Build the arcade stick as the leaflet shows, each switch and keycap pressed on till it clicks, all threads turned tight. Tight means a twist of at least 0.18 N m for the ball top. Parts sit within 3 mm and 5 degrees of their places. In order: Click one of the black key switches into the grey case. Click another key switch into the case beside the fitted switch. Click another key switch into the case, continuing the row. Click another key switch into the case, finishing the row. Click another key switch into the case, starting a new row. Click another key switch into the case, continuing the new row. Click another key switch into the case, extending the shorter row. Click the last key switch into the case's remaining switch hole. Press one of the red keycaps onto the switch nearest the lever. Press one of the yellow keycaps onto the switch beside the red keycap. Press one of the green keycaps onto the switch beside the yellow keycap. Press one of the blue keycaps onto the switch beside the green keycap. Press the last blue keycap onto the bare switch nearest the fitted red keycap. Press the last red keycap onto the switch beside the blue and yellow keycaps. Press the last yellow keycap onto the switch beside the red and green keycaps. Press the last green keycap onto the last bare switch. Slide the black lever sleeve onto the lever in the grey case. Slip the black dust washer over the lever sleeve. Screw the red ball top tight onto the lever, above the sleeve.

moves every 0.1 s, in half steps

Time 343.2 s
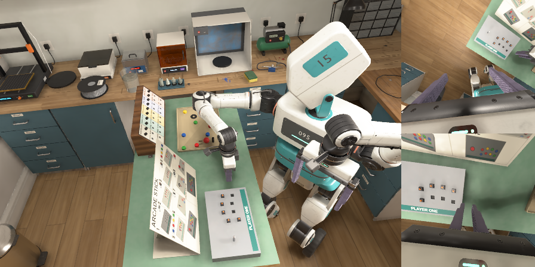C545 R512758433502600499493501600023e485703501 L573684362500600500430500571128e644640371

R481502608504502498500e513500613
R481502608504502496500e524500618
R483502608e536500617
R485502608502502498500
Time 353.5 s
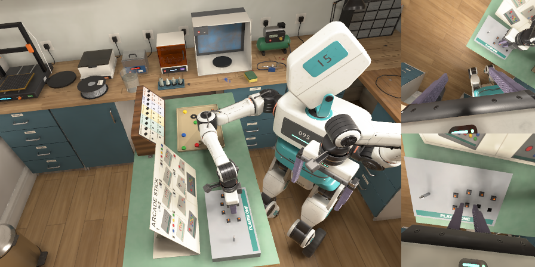C545 R515765397510599501491500600028e491706470 L573684362500600500430500571128e644640371

R492452579500496502500
R490468598500496502500
R490486605500494500500
R491496607502494500500
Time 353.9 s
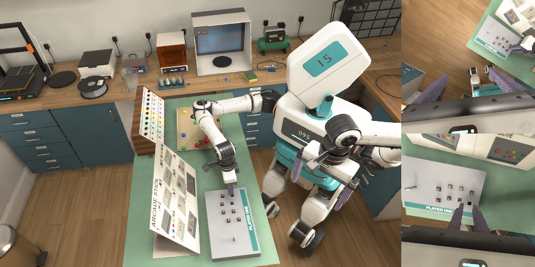C545 R513758417509600500487501599028e486704488 L573684362500600500430500571128e644640371

R491500609502494502500
R491502609502494502500
R491502609502494500500e511498611
R489500610502494500500e521496612
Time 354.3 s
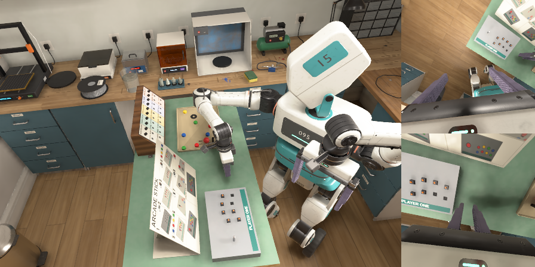C545 R511758441507600500483501599028e487704512 L573684362500600500430500571128e644639371

R489500610502492500500e531498613
R491502609502492500500
R491502609502494502500
R489502610502494502500
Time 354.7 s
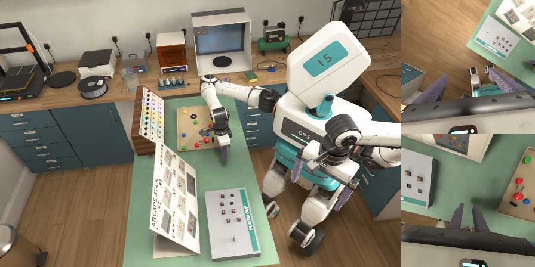C545 R509758465506600500478501598028e496704538 L573684362500600500430500571128e644639371

R489500608502494502500
R491500607502494502500
R491500607502494502500
R489500608502494502500e609506582
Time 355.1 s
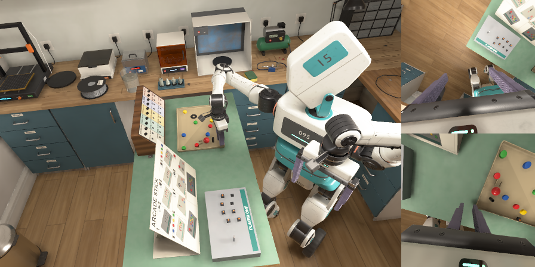C545 R506758489504600501474500596028e517704561 L573684362500600500430500571128e644639371

R489500608500494502500e613508567
R489500608500494500500e618500555
R489500608502494502500e615482541
R491500607502494502500e609472527
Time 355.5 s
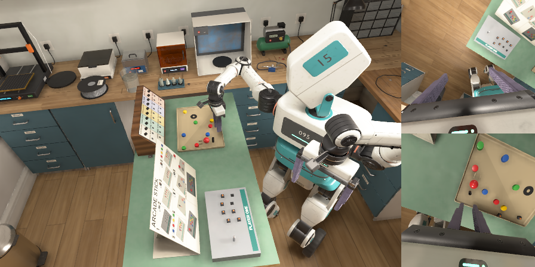C545 R504758512503600500469501595028e543703574 L573684362500600500430500571128e644639371

R489500608502494502500e600478518
R489500608502494502500e588494511
R489500608500494502500e575502505
R489500608500494502500e558508500
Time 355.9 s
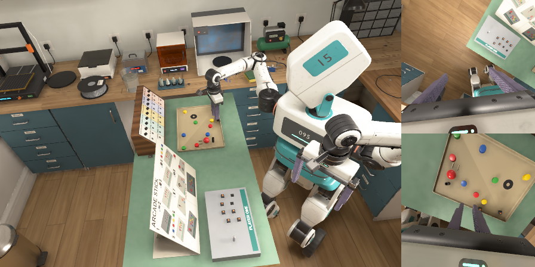C545 R502758536502600500465501594028e563701576 L573685362500600500430500571128e644639371

R489500608502492502500e546508499
R488504606502492502500e536504498
R490514605502494502500e526504497
R490532598500496502500e520514498 Le498502502
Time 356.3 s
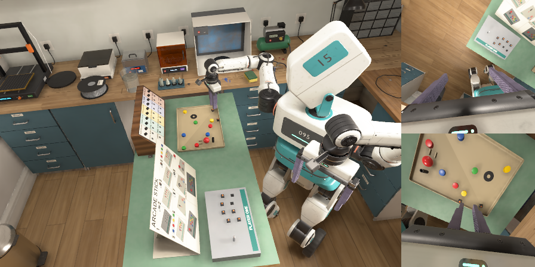C545 R500759557501600500461501592028e571703576 L573685362500600500430500571128e644640371

R490548581500496502500e512520501
R493554553502496502500
R496550522
R497530506
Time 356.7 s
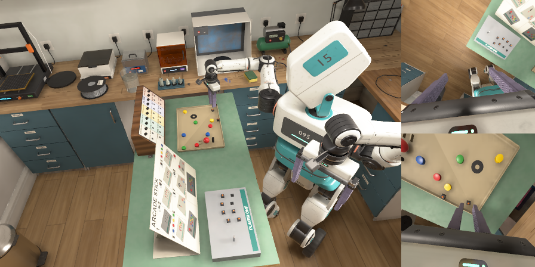C545 R498770572501600499458501591028e573706576 L573684362500600500430500571128e644639371

hold
hold
hold
R500516498
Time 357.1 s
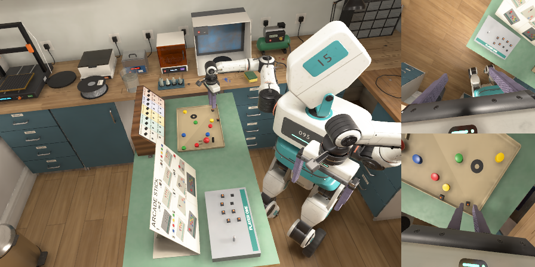C545 R498771572500600500458500591028e573706576 L573684362500600500430500571128e644639371

R500532498
R500536498
R500532500e502514500
R500520500e504512500
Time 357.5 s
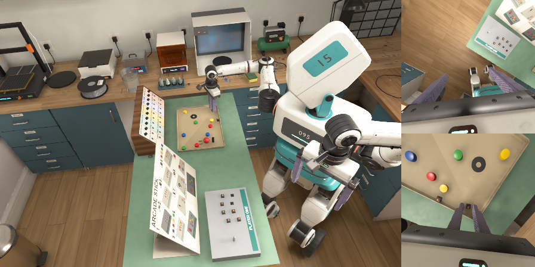C545 R498779572500600500458500591028e573709576 L573685362500600500430500571128e644640371

R500506500e504504500
Re502500500
R500500500500500500472
hold
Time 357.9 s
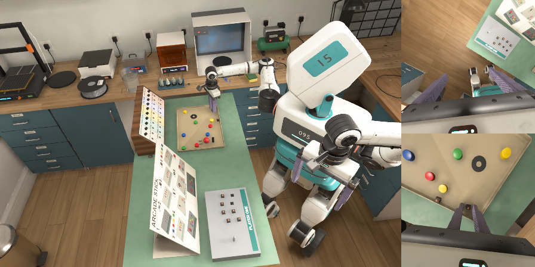C545 R498780572500600500459500591028e573709576 L573685362500600500430500571128e644639371

hold
hold
hold
hold
R500496498
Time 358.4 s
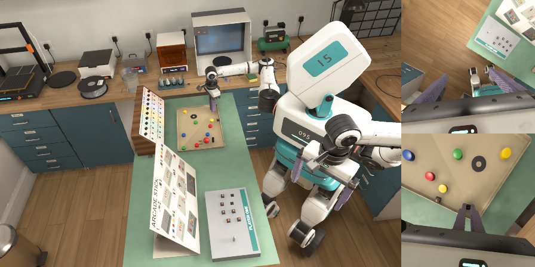C545 R498779572500600500458500591013e573709576 L573684362500600500430500571128e644639371

R500478496
R499456488500498500500
R500444460500492500500
R501444430500484500500e488490501
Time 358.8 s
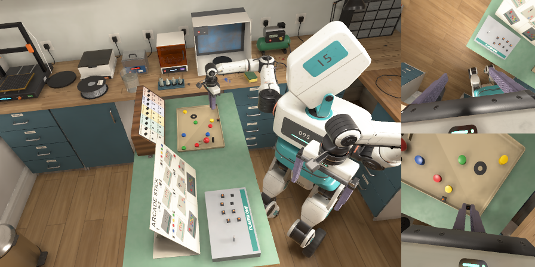C545 R498771568500600500456500590013e573706576 L573684362500600500430500571128e644639371

R501462409500480500500
R502480399498480498500
R502492393498478498500
R502500393498478498500e452502503
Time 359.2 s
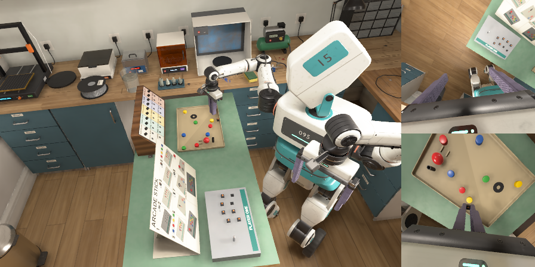C545 R498765547500600501442499582013e567704576 L573685362500600500430500571128e644639371

R500502394498478500500e442506500
R500500394498478500500e431502497
R501500393498478500500e423498492
R503500393498478500500e414500486
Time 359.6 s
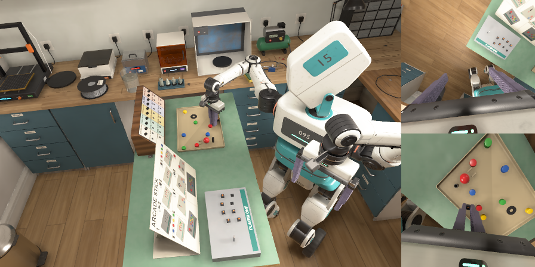C545 R498765523500600501429499571013e552705576 L573684362500600500430500571128e644639371

R505500393498476500500
R505500393498476500500
R505500393498478498500
R507500393498478498500
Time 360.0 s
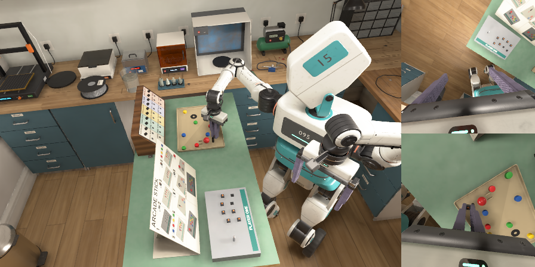C545 R500765499500600500418500557013e529704568 L573684362500600500430500571128e644639371

R509500393498478500500
R512500394498478500500
R512500394498478500500
R514500394498478500500
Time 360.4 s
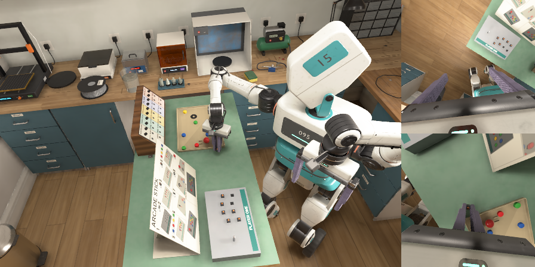C545 R502765476500600500409500543013e505705551 L573684362500600500430500571128e644639371

R516500394500478500500
R516500396500476500500e435500388 Le500500500
R518500396498476500500e449496389
R520498394496478500500e461498389
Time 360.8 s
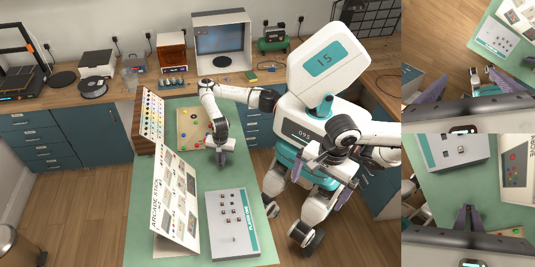C545 R506765453500600501403500526013e490705525 L573684362500600500430500571128e644639371

R520500396498478500500e469500387
R520500396498478500500
R520500396498478500500
R520500396498478500500
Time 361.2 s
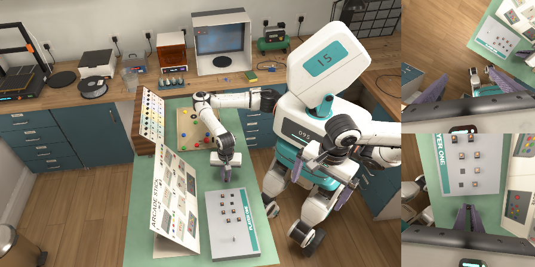C545 R510765432500600501401500511013e485705500 L573685362500600500430500571128e644639371

R520500396498478500500
R518500402498478500500
R513508424498484500500
R507514449496490500500
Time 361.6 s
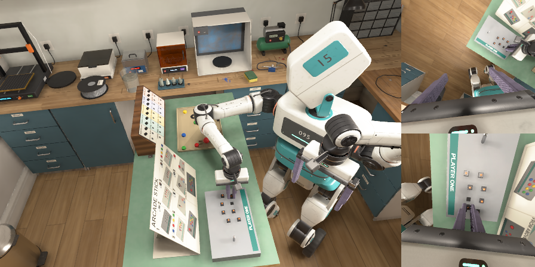C545 R514766410500600501400500495013e488706478 L573684362500600500430500571128e644639371

R504510476496494500500
hold
hold
R498500500
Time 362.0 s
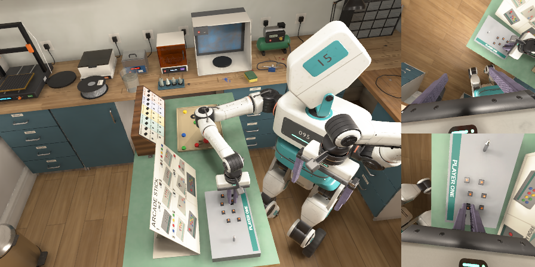C545 R515767406500600500400500491013e489706476 L573684362500600500430500571128e644639371

R498502500
R500508500
R500514500
R498516500
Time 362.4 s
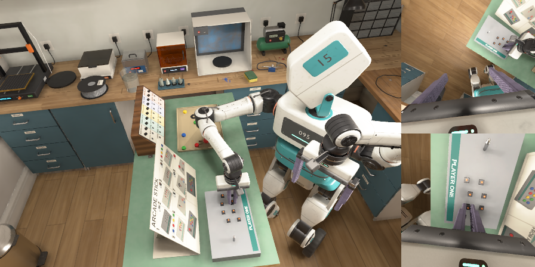C545 R515769406500600500400500491013e489707476 L573684362500600500430500571128e644639371

R498514500
R500510498
R500508496
R498510500
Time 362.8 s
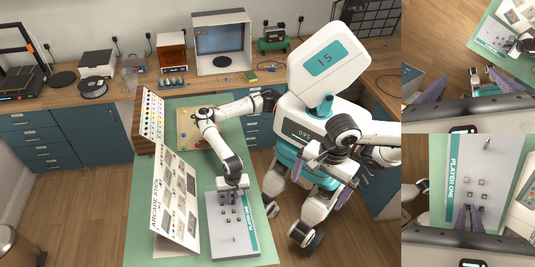C545 R515770406500600500400500491013e489708476 L573684363500600500430500571128e644639371

R496512502
R500512504
R504516504
R502522502502500500500
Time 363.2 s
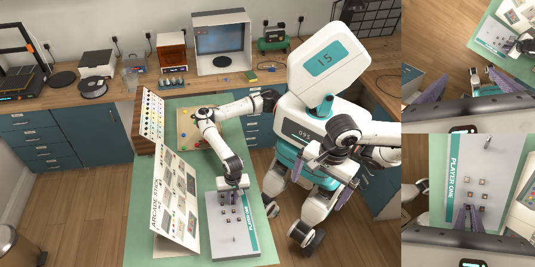C545 R515771406500600499400500492013e489708477 L573685362500600500430500571128e644639371

R500520500
R500510500
R500498500
R500494500
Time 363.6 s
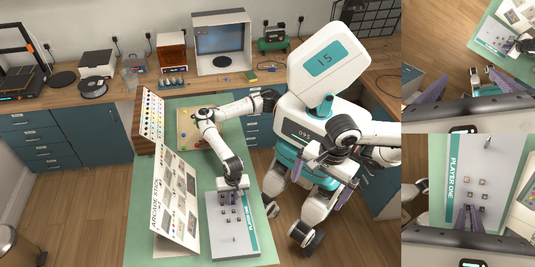C545 R515771406500600500400500491013e489708476 L573685362500600500430500571128e644639371

hold
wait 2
R500494500500500500510
hold
hold
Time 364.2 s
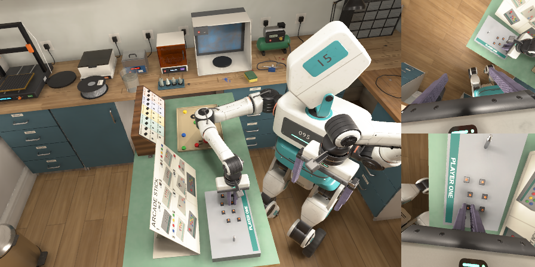C545 R515771406500600500400500491013e489708476 L572684362500600500430500571128e644639371

hold
R500498502
R499480508500502500500
R496458520500506500505
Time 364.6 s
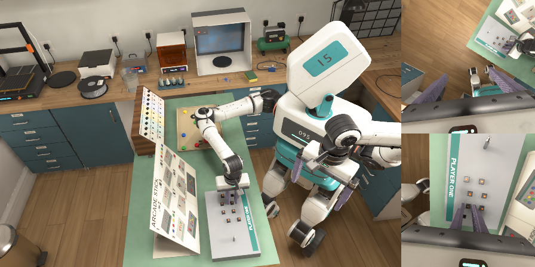C545 R515769406500600500400500492023e489707477 L572685362500600500430500571128e644639371

R489452551502516500500
R484458582502526500500e485478574
R482474598502530500500e487482592
R482488606504532500500
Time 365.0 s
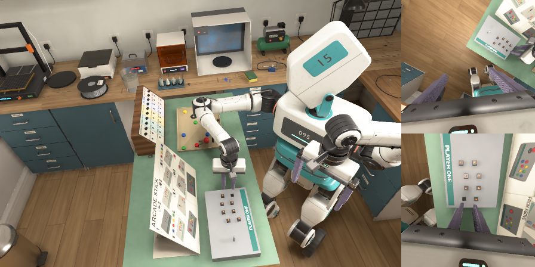C545 R511760422500600500400500509028e486702492 L573684362500600500430500571128e644639371

R481498608504534498500
R481500608504534498500
R481502610504534500500
R483502610506534499500
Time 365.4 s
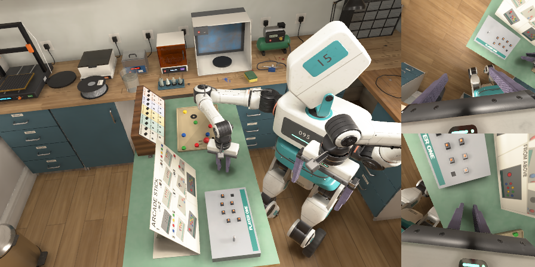C545 R507759446500600501406500534028e488703517 L573684362500600500430500571128e644639371

R485502608506534497500
R487500608504532498500
R489500610504532498500
R489500610504534498500
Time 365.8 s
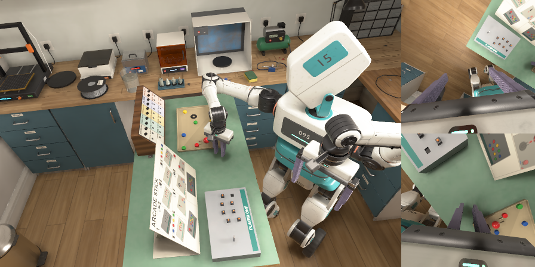C545 R504759470502600503418500557028e499704542 L573684362500600500430500571128e644639371

R491500609504534498500
R493500609504534498500
R497502609504532498500e596506581
R497500609504532500500e601510570
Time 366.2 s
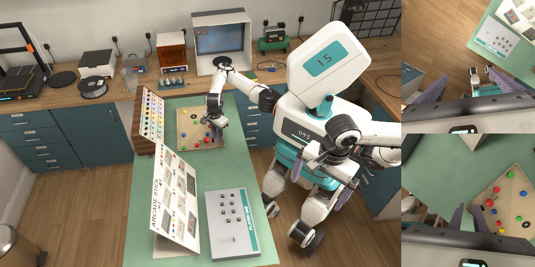C545 R503759494505600504435501576028e519705563 L573685362500600500430500571128e644639371

R499500609502534500500e608504560
R501500608502534498500e615476547
R501500608504532498500e610460535
R501500608504532498500e597478523
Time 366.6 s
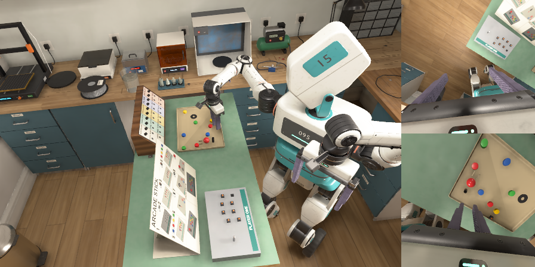C545 R503759515507600503454501589028e545701574 L573685362500600500430500571128e644640372

R503502608502534498500
R502510606502532498500
R504528600502530498500
R501544588502528500500e546508499
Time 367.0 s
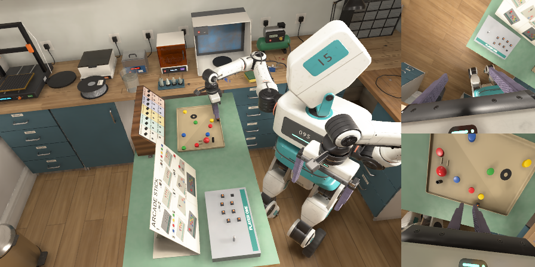C545 R503762541510599501480501598028e563700576 L573685362500600500430500571128e644639371

R502550558502518500500e528510499
R501546526502508500500e508506499
R499526508e500504500
R498508500e498506500
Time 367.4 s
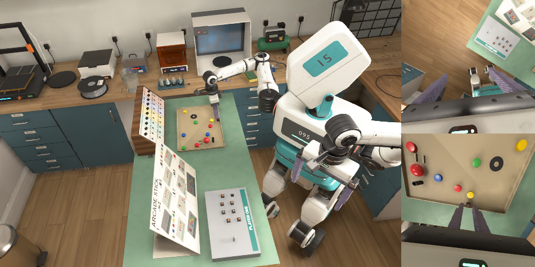C545 R503771550511599501489501599028e566702576 L572684362500600500430500572128e644639371

R500502500e500502500
hold
R500502500
R500516500
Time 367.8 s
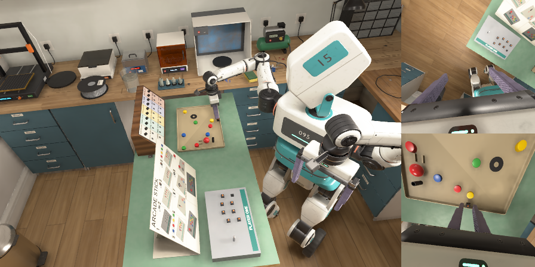C545 R503772550510599501489500599028e566702576 L573685362500600500430500571128e644639371

R500530500500498500500
R500536500
R500532500
R500518500
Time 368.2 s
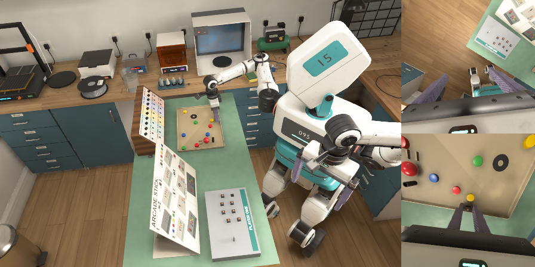C545 R504779550511599501488500599028e566703576 L573684362500600500430500571128e644639371

R500506500
hold
R500500500500500500472
hold
hold
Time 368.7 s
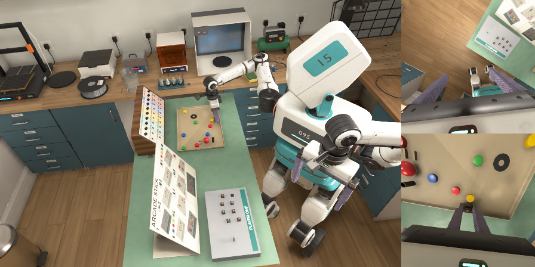C545 R503779550510599501488500599028e566703576 L573684362500600500430500571128e644639371

hold
hold
hold
R500496498
R500476496e502502500
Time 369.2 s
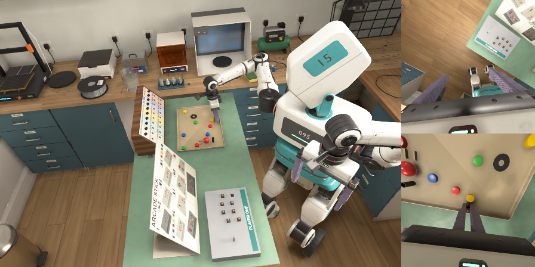C545 R503779550510599501488500599013e566703576 L573684362500600500430500571128e644639371

R501454488e500500500
R504444459
R505446429
R507462407
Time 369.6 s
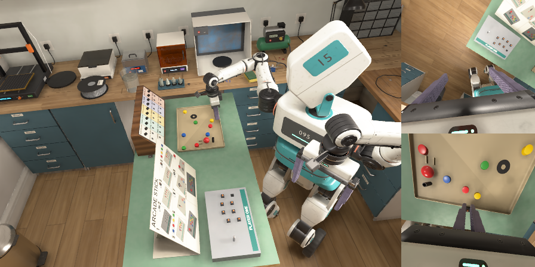C545 R504768541510600502488500599013e563701576 L573684362500600500430500571128e644639371

R510480397500502498500e435502496
R509494393
R507500393
R507500393
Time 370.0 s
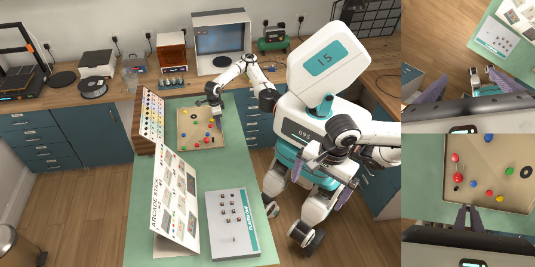C545 R506765518510599502489499599013e546701574 L573684362500600500430500571128e644639371

R509500391
R509500391498502500500
R509500393
R507500393
